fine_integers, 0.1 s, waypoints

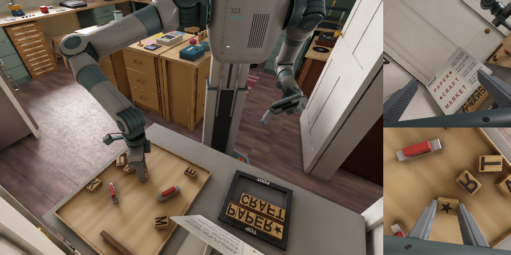R 491 -402 877, 0 0 -100, -100 -10 0, 44. L 360 127 1059, 83 -54 15, -32 -67 -67, 128. Base. Camera 968 -223 1530, -75 1 -66, 0 100 2
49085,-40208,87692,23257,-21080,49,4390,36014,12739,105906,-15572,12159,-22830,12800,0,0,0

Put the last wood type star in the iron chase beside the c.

49166,-39937,89300,23343,-21003,34,3676,35996,12739,105916,-15581,12152,-22837,12800,7,1,11
